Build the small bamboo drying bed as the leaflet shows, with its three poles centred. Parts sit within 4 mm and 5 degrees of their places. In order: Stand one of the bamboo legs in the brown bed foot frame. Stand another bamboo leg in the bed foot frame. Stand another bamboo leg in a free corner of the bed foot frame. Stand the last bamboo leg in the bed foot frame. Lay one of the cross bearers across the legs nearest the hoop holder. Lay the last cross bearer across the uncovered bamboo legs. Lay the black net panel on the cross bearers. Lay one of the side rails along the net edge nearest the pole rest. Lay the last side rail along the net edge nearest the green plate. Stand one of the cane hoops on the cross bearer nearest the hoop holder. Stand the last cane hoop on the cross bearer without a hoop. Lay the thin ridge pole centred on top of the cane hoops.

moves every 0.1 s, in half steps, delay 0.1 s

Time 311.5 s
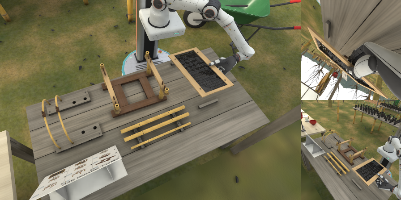C560 R621758474414467461470594487004t523556675i533583676m508578676r485561579l469559572e610690535

hold
hold
R493486502499494502500
R489470501499488502500
R479452501499484502500
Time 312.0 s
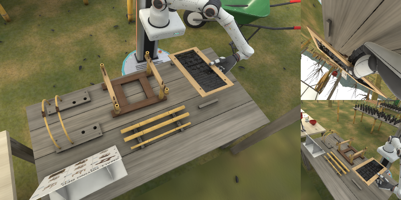C560 R620753474417466455470594484004t523556675i533583676m508578676r485561579l469559572e610684536

R464440500499482502500
R446434498500480503500
R428432497500478503500t498521492m500492497
R416434497503480502500
R410438495506480502500
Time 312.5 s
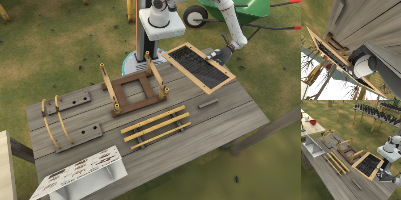C560 R605738472428465441471594480004t522556676i533583676m509579676r485561579l469559572e599654542

R407442495509482502500
R400442495510484500500
R398446493512488497500
R399450492514490496500
R396454489515490491500
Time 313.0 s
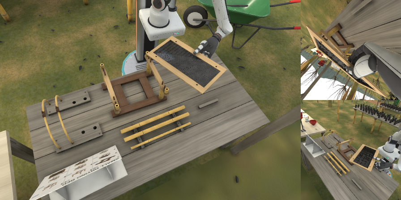C560 R579724470438473426475596486004t522556676i533583676m509579676r485561579l469559572e574628548

R396458484517490488500
R395464478518490486500
R396472474518492486500
R398478465520490485500
R401484457518486484500
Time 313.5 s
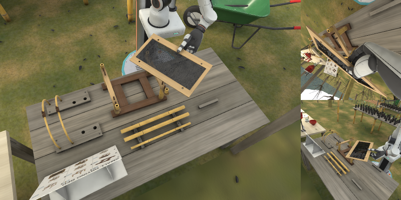C560 R549716461446498416491600503004t522556676i533583676m509579676r485561579l469559572e541614561

R404486450514484486500t497521492i499495499
R411486445510482487500
R415484440507478491500
R420482440505476494500
R422484444502474497500
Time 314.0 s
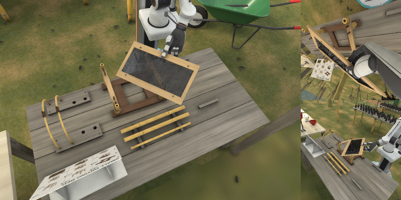C560 R528714447462509408500599510004t522556676i533583677m509579676r485561579l469559572e527613577

R421486448502470501500
R424488458499468504500
R424492468498466506500
R424498480498466506500
R424504493497464508500
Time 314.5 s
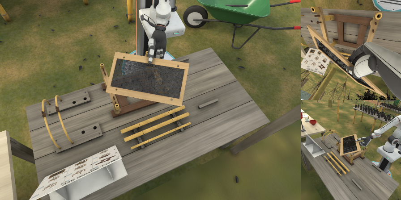C560 R507713436496509400494599509004t522556676i533583677m509579676r485561579l469559572e531613579

R428506504494464508500
R431508517491466505500
R435516530489468504500
R442524544486470502500
R445528553481470498500
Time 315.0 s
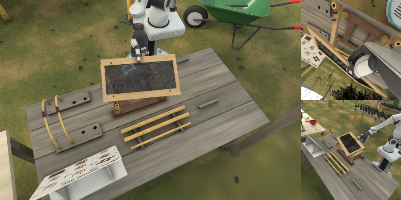C560 R493717443525501403489599499004t522556676i533583677m509579676r485561579l469559572e528613569

R448534556475474496500
R449540554472480493500
R456546539472488493500
R463552524474494495500
R475560509479498494500t496521491i499494498
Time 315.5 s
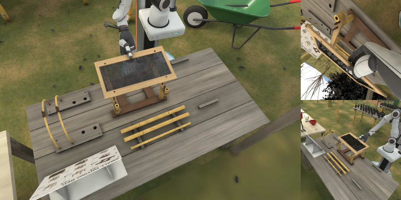C560 R480730456541476412497596472004t522556676i533583677m509579676r485561579l469559572e502620552

R486556499485500496500
R494542498491500498500
R499526502496500499500
R502510501
hold
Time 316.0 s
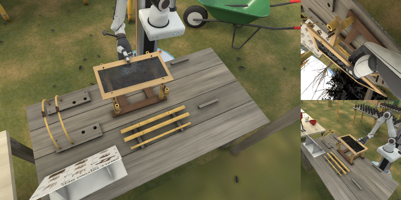C560 R478738456541471414498594467004t522556675i533583677m509579676r485561579l469559572e487629544

R503498500
hold
hold
hold
R503498500498500499500
R504498501
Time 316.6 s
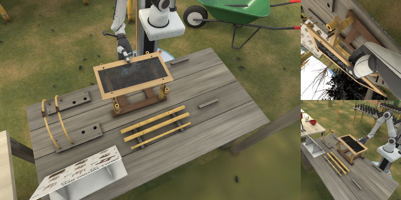C560 R479738456541471414498594467004t522556675i533583677m509579676r485561579l469559572e488628543

hold
hold
hold
R500502500
R500506500
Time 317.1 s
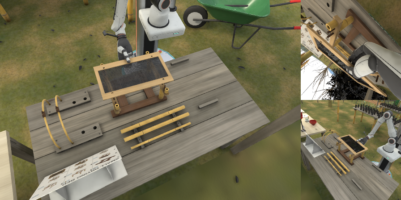C560 R479738456541471414498594467004t522556675i533583677m509579676r485561579l469559572e487629543

R502508501
R500508503500498500500
R499510502
R500510500501498498500
R500508500
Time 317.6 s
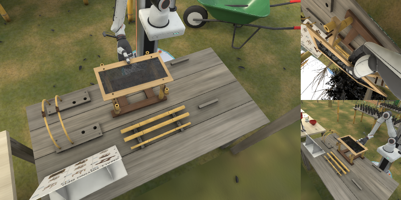C560 R479741456542471414499595468004t522556675i533583677m509579676r485561579l469559572e485631542

R502508501500498500500
R502510501
R502510501
R502510501
R502508501
